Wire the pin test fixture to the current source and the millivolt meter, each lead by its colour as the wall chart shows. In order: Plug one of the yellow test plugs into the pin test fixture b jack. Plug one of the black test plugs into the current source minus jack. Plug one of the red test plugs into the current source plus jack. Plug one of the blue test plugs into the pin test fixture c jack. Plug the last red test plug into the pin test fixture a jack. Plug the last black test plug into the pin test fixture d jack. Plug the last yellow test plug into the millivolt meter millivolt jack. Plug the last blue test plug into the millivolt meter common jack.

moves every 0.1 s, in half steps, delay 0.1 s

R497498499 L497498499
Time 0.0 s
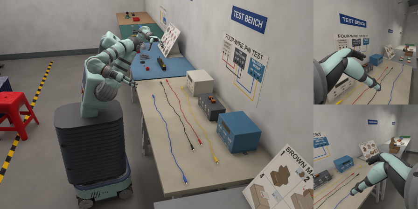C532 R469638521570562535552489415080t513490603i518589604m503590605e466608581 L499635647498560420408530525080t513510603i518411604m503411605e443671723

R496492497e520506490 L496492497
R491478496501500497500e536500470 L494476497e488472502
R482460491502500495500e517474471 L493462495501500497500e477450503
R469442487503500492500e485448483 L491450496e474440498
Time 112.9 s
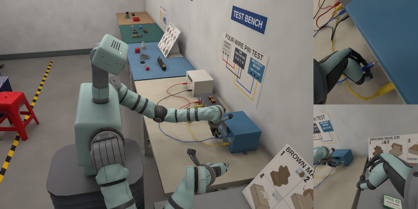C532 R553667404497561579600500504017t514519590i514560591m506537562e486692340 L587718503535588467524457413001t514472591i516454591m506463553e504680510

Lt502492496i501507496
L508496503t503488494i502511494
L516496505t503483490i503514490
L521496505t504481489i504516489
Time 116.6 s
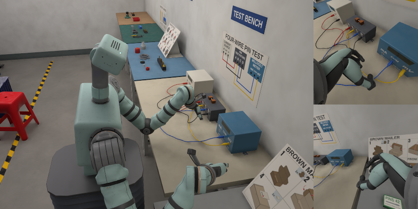C532 R553667404496561579600500504017t514519590i514560591m506537562e486692340 L562688508546580462489463408028t513489591i513433592m506463562e488698506

L498496501
hold
hold
hold
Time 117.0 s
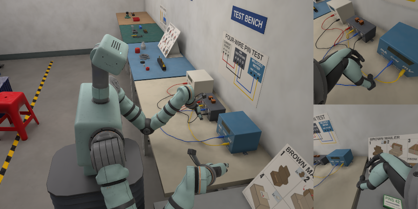C532 R553667404496561579600500504017t514519590i514560591m506537562e486692340 L562688508546580462489462408028t513489591i513433592m506463562e488698506

hold
hold
hold
hold
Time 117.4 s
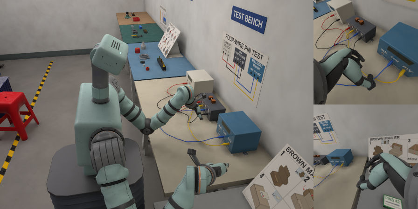C532 R553667404496561579600500504017t514519590i514560591m506537562e486692340 L562688508546580462489462408028t513489591i513433592m506463562e488697506

hold
hold
hold
hold
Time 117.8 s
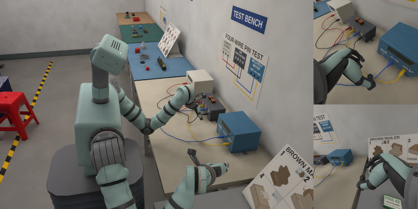C532 R553667404496561579600500504017t514519590i514560591m506537562e486692340 L562688508546580462489462408028t513489591i513433592m506463562e488697506

done
